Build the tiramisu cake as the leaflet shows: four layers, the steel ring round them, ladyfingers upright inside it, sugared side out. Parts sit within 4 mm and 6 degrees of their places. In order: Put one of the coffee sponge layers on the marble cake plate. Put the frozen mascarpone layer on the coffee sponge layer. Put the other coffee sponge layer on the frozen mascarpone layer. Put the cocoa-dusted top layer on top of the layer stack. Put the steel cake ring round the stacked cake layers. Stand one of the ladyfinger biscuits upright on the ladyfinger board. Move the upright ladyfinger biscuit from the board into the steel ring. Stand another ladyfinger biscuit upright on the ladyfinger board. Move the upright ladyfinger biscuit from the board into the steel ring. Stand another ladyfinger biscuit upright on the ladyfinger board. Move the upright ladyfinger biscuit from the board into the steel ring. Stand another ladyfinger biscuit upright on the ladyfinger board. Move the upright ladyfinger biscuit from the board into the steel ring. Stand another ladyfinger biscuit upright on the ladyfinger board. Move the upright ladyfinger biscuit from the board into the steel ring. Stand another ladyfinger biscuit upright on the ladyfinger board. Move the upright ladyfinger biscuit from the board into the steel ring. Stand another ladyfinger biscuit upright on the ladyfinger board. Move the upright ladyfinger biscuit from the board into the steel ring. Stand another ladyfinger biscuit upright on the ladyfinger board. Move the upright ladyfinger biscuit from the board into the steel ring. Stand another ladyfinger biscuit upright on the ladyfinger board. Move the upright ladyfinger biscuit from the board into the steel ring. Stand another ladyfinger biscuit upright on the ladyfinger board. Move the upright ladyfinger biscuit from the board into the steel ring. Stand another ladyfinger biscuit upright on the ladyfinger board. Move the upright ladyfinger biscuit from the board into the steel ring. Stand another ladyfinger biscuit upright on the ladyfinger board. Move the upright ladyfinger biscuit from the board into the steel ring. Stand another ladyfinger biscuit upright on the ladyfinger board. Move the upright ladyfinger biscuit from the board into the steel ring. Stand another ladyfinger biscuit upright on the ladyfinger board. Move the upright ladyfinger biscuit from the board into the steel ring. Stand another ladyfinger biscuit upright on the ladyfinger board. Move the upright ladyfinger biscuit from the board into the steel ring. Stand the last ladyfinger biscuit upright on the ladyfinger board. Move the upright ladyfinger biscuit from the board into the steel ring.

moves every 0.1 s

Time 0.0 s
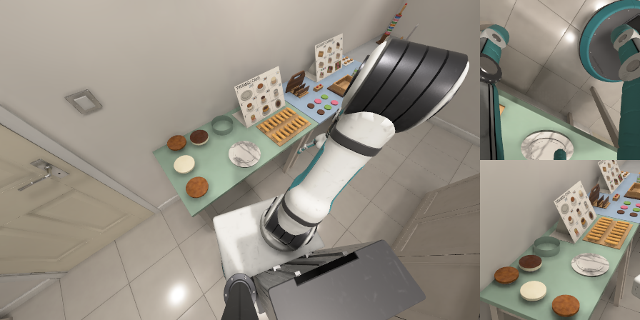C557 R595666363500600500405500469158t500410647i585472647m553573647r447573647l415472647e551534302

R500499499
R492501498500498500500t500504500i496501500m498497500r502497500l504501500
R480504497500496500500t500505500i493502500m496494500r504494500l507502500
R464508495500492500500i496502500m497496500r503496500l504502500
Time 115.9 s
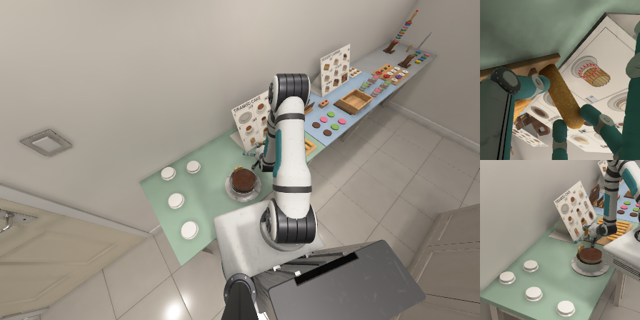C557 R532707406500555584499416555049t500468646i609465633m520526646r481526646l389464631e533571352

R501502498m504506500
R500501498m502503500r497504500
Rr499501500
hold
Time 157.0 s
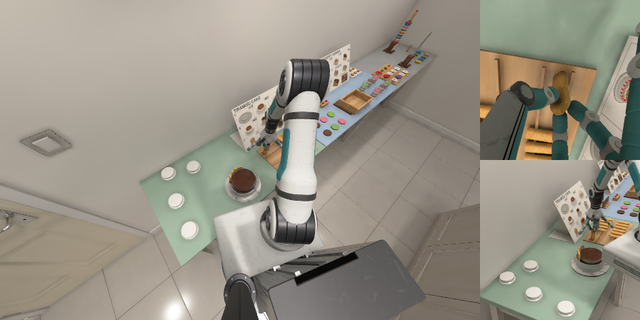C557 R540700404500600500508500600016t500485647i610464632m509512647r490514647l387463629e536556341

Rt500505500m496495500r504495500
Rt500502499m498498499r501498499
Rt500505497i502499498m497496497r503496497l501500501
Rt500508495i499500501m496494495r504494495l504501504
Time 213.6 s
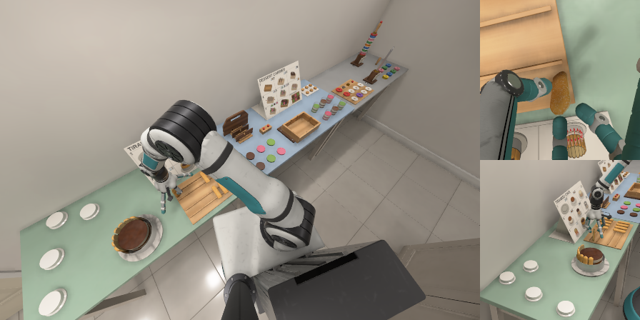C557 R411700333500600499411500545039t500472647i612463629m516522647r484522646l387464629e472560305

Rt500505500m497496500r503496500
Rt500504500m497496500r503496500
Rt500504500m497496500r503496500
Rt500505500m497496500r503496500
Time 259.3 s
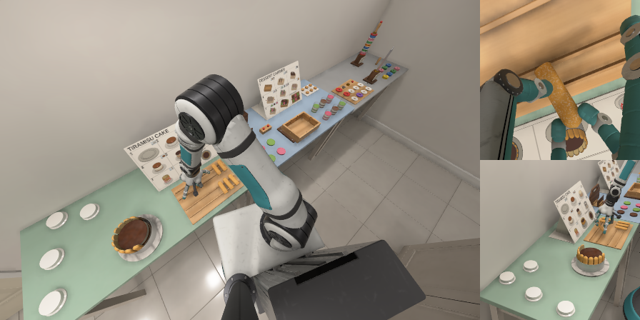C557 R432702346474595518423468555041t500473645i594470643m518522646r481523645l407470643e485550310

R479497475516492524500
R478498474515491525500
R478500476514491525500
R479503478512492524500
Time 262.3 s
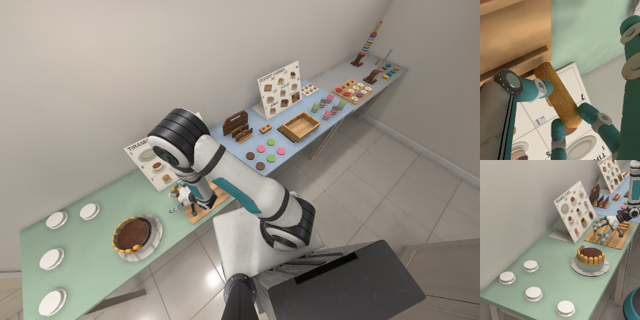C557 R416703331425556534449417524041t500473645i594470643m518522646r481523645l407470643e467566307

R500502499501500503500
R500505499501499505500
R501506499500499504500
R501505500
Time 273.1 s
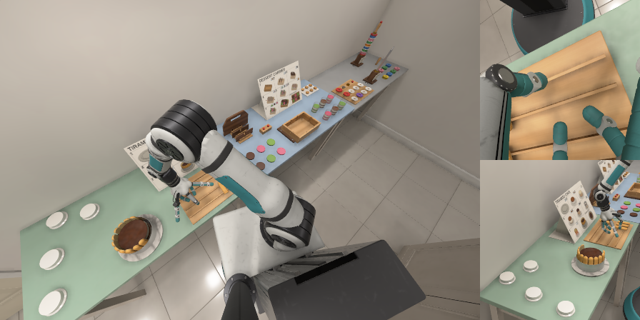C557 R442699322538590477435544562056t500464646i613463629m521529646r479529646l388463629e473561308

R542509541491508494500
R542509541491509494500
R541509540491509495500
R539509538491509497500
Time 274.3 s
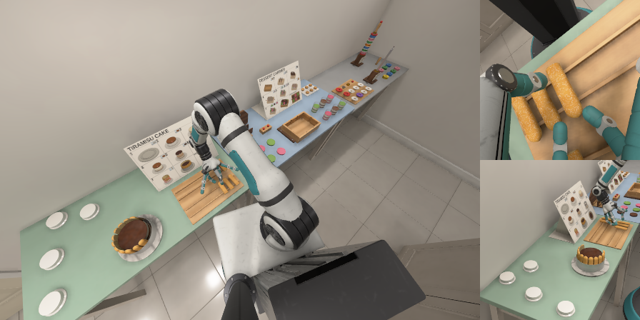C557 R469705348538577448454564562056t500464646i613463629m521529646r479529646l388463629e484574336

R504505495500501500500
R506511492500502500500
R506512493
R504509496
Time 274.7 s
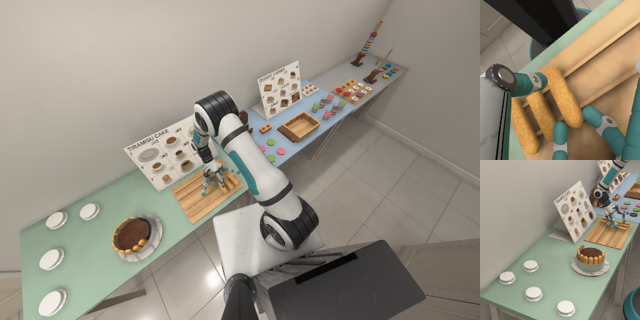C557 R471710346537576448456565562056t500464646i613463629m521529646r479529646l388463629e483575337

R502506497
R502504498t500501500m500499500r500499500
R501502499
R501502500t500503499i498501502m499498500r501498500l501501501
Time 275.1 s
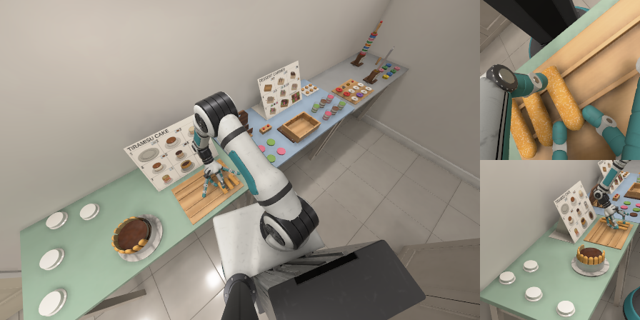C557 R471711346537577448455564562054t500465646i612463629m521529646r479527646l388463629e483577337

R500502500t500505498i494502505m498497499r502497499l504502504
R500502500t500504499i494502505r502499500l506502505
Rt500503499i494502505m498498499r502499500l506502505
R501500500t500502500i494502505m498498500r502500500l506502505
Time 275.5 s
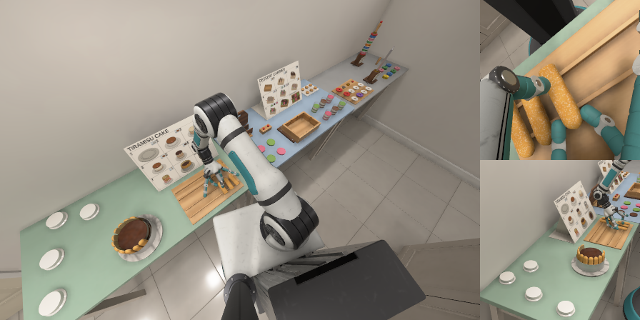C557 R471712346537577448456564562047t500470645i606465635m519526645r480524645l394466635e482578337

Ri494502505r502500500l506502505
R501498500t500502500i494502504m498498500r502500500l506502505
R500492499i495502504r503499500l503501502
R498485498502499502500t500502500i496502503m498498499l501500500
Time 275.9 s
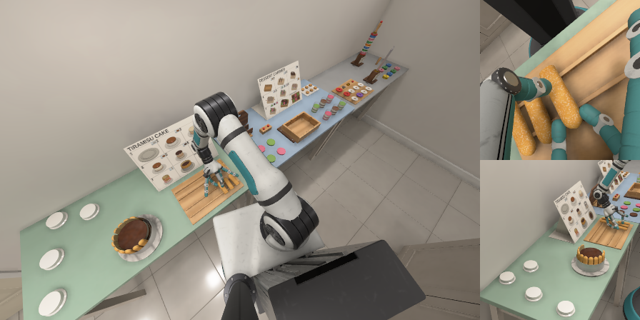C557 R470710346537577448455564562044t500472645i600468640m519525646r481524645l400468640e483577337

R490483493508496507500i497501502
R481485489514493512500i499500500m497498499r503499500l497499498
R474487486518490516500t500501500r503499500
R471488485520489519500t500501500i499500500r503498500
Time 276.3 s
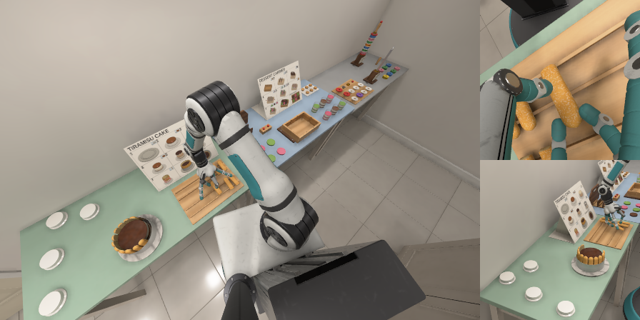C557 R461705342526592471437539567042t500473645i597468641m519524645r481523646l400467640e484563326

R470489485520490521500i497501502m497498499r503498499
R470491486520490521500t500501500i496501502
R470492487519490522500t500501500
R469493487518490523500m496498499r503499499
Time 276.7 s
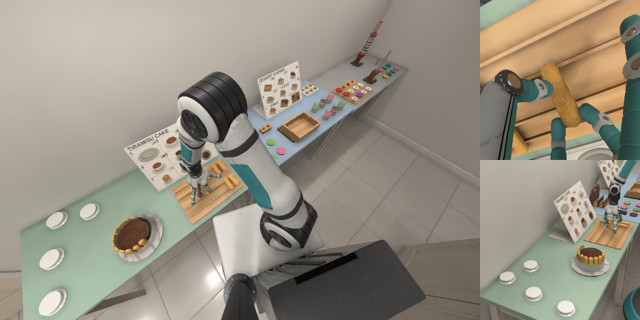C557 R448702338501600498423502563040t500474645i594469643m519523645r482522646l398467639e487550311

R469494487517491524500t500501500
R469496488516492524500
R468497490516492524500
R467498489515492525500t500501500r504499500
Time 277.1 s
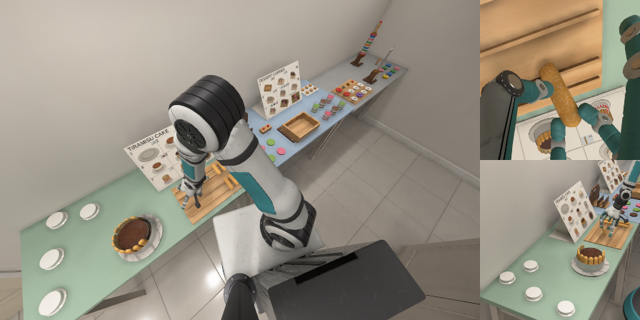C557 R431700334462589523423455546039t500475645i593469643m518522645r481521645l398467639e485547304

R466500489514492525500m496498500
R468503490512493524500r504498499
R476506493509495519500t500501500r505498499
R485508495506497513500t500496502i513496491m498501501r502502501l493498494
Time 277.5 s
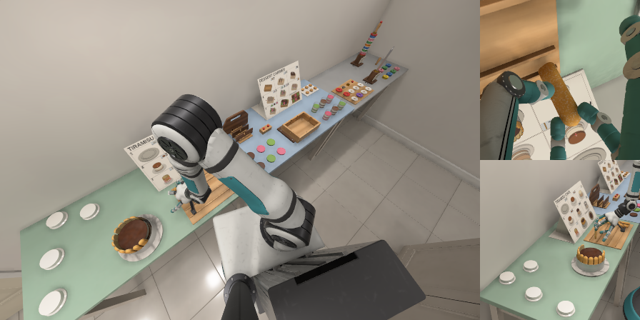C557 R418701330435569531438428530037t500476645i594469643m519522646r482520646l398467639e475556304

R493506498503498507500
Ri513496491m497501500r503503500
R501500500501500501500i508498494m496500499l494498495
Ri506498496r504501499l495498496
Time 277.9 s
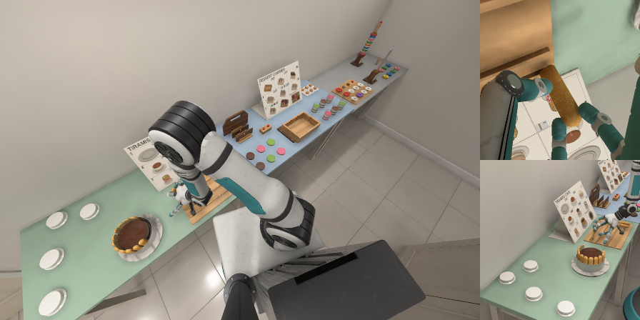C557 R416702330432566532440425527043t500472647i608465633m519523647r481524647l394466635e472560305

Ri505499496m495499499
R501499500i503499497r505500499l496499496
R501499500499500500500m495499499l496499496
R502500500496501498500m494499499
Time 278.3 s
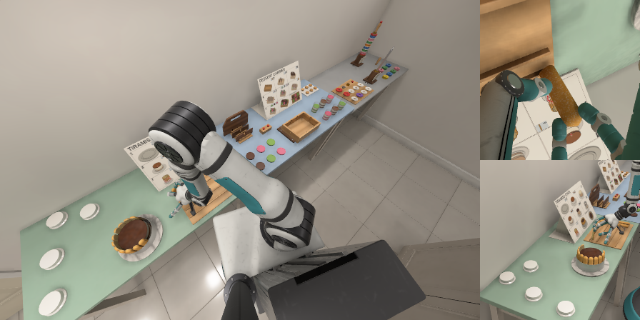C557 R416702330432567531440425529043t500472647i612464629m518523647r482524647l391465633e472560305

R502501501493501496500m494499498r506499499
R502503501
R502505500498500499500m494499498
R501504498499500500500m493499498r507499498
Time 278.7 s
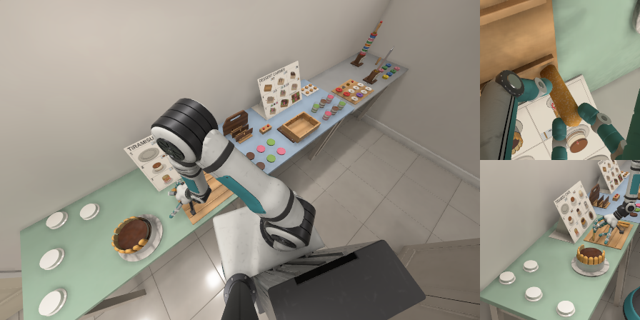C557 R417704330435571527438429533042t500472647i612463629m518523647r482524647l391465633e473559306

R501502499t500498500m494500498r506500498
Rt500496500m496502498r504502498
R502501499t500498500m494500498r506500498
R502502499t500496500m496502498r504502498
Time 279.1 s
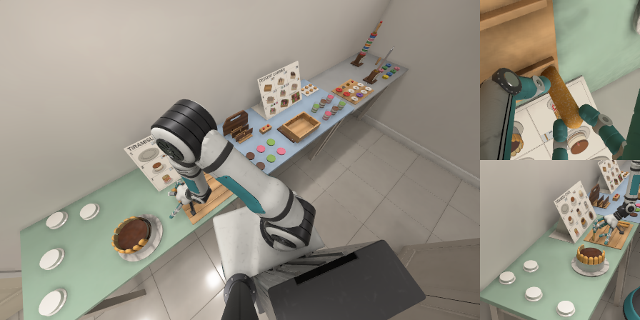C557 R417705330434570527438429534047t500469647i612463629m518525646r482526647l391465633e472560306

R503502499t500498500
R504503498t500495500m499504499r502504499
R504503498t500493500m501506499r499506499
R504503498m502506499r498506499
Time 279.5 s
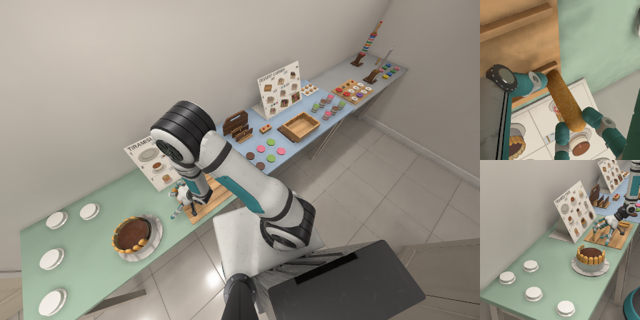C557 R418706329434570527438429534059t500462647i612463629m519531646r481532646l391465633e471561307

R504502498t500496500m503505500r497504499
Rr497502500
Rm503499501r497499501
Rr498498501
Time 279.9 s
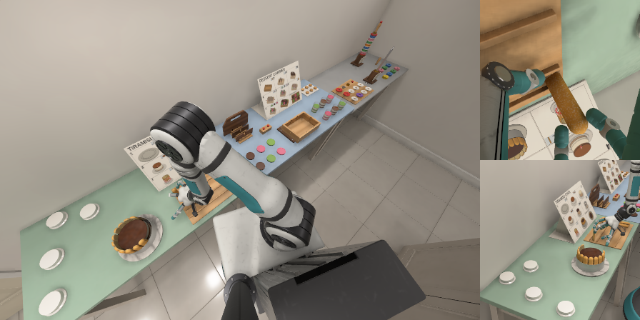C557 R418707329434570527438429534066t500460647i612463629m522535646r478534646l391465633e471562307

hold
hold
hold
hold
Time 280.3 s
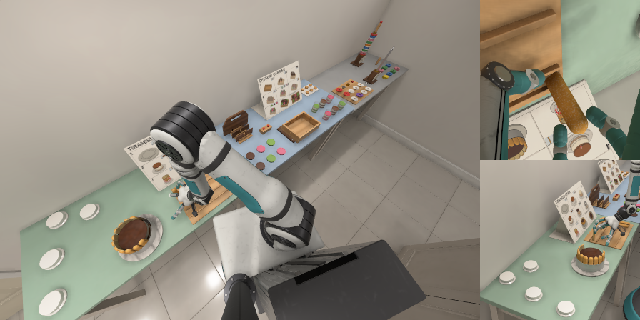C557 R418707329434570527438429534065t500460647i612463629m523533646r477533646l391465633e471562307

hold
hold
R499495501498500494500t500499500m501500500r499500500
R497492502496500487500
R494489503494499482500
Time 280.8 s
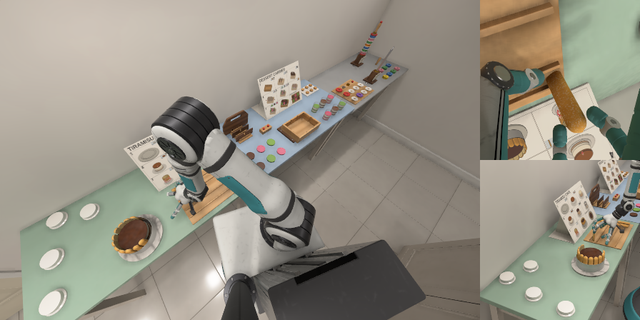C557 R418705330444579524430439536066t500459647i612463629m524533646r476533646l391465633e474558305

R492488503493499478500
R491488505492500476500t500503500m499499500r501499500
R491489505490500476500t500506500m497496500r503496500
R490491505490500476500t500509500m495493500r505493500
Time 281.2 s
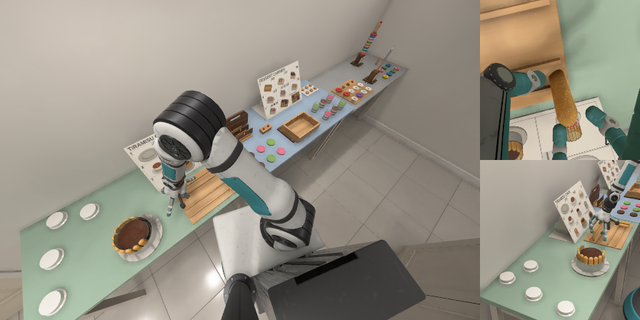C557 R414701331474596512414472542060t500463647i612463629m523531646r477531646l391465633e478553302

R490493506490500477500t500510500m494492500r506492500
R491495505491500480500t500506500m496495500r503497500
R494496504493500486500t500506500m497496500r503496500
R498497501496500493500t500505500m497496500r503496500
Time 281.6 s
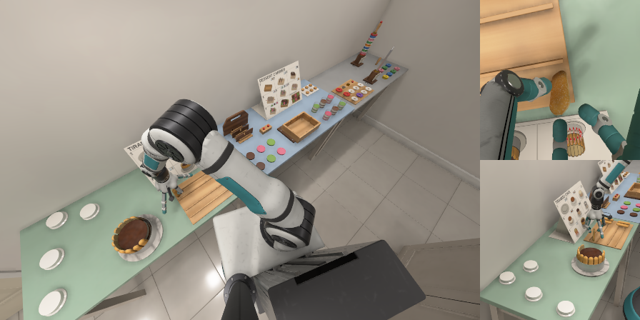C557 R411700333499600500410499543043t500473647i612463629m518524646r482525646l391465633e473559305

Rt500505500
Rt500506500m497496500r503496500
Rt500506500m497496500r503496500
Rt500506500m497496500r503496500
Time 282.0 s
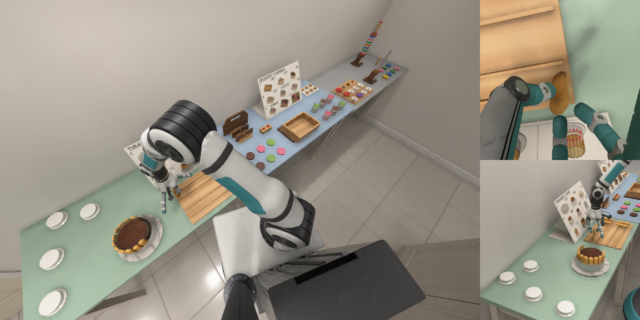C557 R411700333500600499410500543030t500480647i612463629m514520647r486520647l391465633e472560305

Rt500506500m497496500r503496500
R501499500t500506500m497496500r503496500
Rt500506500m497496500r503496500
Rt500506500m497496500r503496500
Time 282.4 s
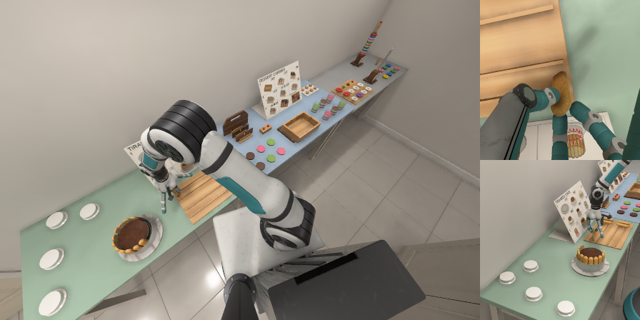C557 R411700333500600499410500543018t500487647i612463629m511515647r489515647l391465633e472560305

Rt500506500m497496500r503496500
Rm497496500r503496500
Rt500503497m498498498r502498498
Rt500506495i498501502m497495496r503495496l498499498
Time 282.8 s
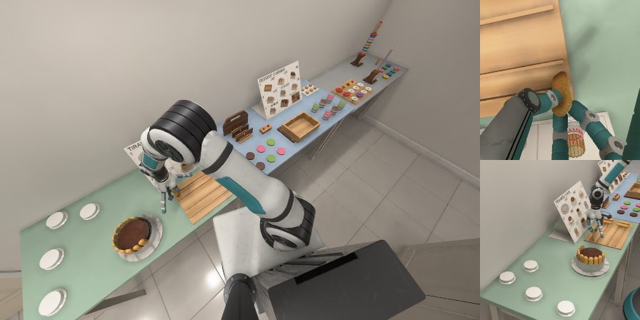C557 R411700333500600499410500543014t500489647i612463629m510514647r490514647l391465633e472560305

Rt500510494i496501504m496493495r504493495l502500501
Ri494502505m496494496l505501504
R501496498t500509495i494502505l505502504
R500489496i494502505l503501503
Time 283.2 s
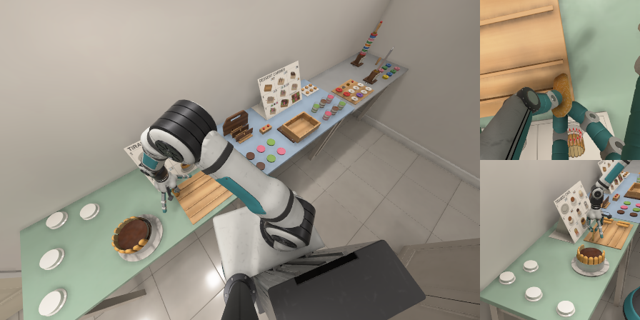C557 R411699332500600499410500543012t500490647i606465634m509513646r491513646l398467639e472559305

R497481487500498500500i494502505l502501501
R491478470500495500500i494502504l501500501
R486478455500493499500i494502504l503501502
R483480447500491499500i494502504l504501503
